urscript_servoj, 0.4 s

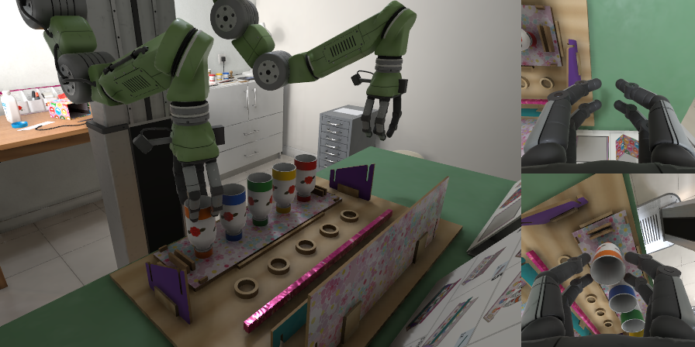R joints -6 -35 58 85 128 138 -26, 384 -167 964, 0 0 -100, -94 35 0, 48, tips 18 -32 147, 18 32 146, -18 32 146, -18 -32 147. L joints 20 3 27 88 106 164 -5, 466 339 999, 0 0 -100, 0 100 0, 19, tips 18 18 146, 18 -17 146, -18 -18 146, -18 17 146. Torso joints 848. Base. Camera 841 -478 1257, -64 66 -40, 72 70 -1
servoj([-0.0974, -0.6165, 1.0197, 1.4816, 2.2306, 2.4048, -0.4569]) # right
rq_move(158) # right
set_thumb([0.018, -0.032, 0.147]) # right
set_index([0.018, 0.032, 0.146]) # right
set_middle([-0.018, 0.032, 0.146]) # right
set_ring([-0.018, -0.032, 0.147]) # right
servoj([0.3529, 0.0462, 0.4780, 1.5405, 1.8437, 2.8661, -0.0854]) # left
rq_move(216) # left
set_thumb([0.018, 0.018, 0.146]) # left
set_index([0.018, -0.017, 0.146]) # left
set_middle([-0.018, -0.018, 0.146]) # left
set_ring([-0.018, 0.017, 0.146]) # left
set_torso([0.848])
set_base([0.000, 0.000, 0.0000])

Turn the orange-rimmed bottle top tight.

servoj([-0.0995, -0.7179, 1.1846, 1.3611, 2.3068, 2.2889, -1.2202]) # right
rq_move(157) # right
set_index([0.018, -0.018, 0.146]) # left
set_ring([-0.018, 0.018, 0.146]) # left
set_base([0.000, 0.000, -0.0002])
